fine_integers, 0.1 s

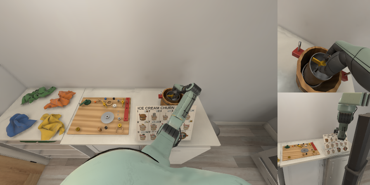R 513 -566 154, 11 11 -99, 89 -46 5, 9, tips 20 35 149, 21 72 150, 9 54 76, -14 52 67. Base. Head -25 49. Camera 101 -34 872, 60 -28 -75, -43 -90 0
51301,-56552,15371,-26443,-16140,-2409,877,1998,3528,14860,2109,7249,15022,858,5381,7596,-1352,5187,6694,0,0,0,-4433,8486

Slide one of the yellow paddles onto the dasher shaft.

51316,-56567,14309,-26439,-16136,-2568,0,2064,4489,14562,2320,6188,14710,853,5349,7600,-1353,5190,6686,5,0,-2,-4420,8486
